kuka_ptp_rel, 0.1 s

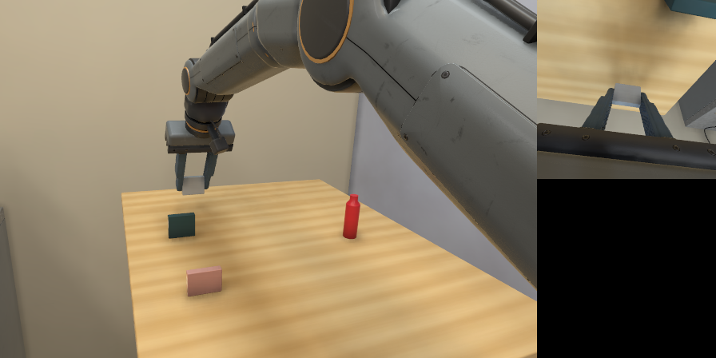R joints -50 53 52 -3 43 6, 625 698 63, 38 38 -84, -71 70 0, 48. Torso joints 716. Camera -75 225 319, 89 37 -28, 39 -92 5

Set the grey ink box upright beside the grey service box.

PTP_REL {A1 -0.27, A2 -2.02, A3 2.89, A4 -0.27, A5 -0.85, A6 0.46}
GRIP(39.5)
